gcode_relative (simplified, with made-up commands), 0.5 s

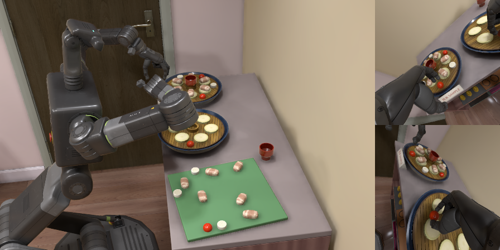R 403 16 73, -1 -1 -100, 83 56 -1, 13, tips 15 26 125, 15 66 126, 7 43 73, -10 41 65, -22 39 59. L 401 296 117, -1 0 -100, -97 26 0, 62, tips 15 -8 124, 24 -85 126, 6 -86 126, -10 -40 66, -22 -39 60. Base. Camera 54 -1394 1063, 22 78 -58, 95 -31 -5

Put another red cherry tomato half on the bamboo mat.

T1 G91 G1 X-3.2 Y24.0 Z-22.4 A0.1 B-0.2 C2.3 S0.0
T2 G91 G1 X0.1 Y-0.3 Z0.1 A0.0 B0.0 C0.0 S62.4
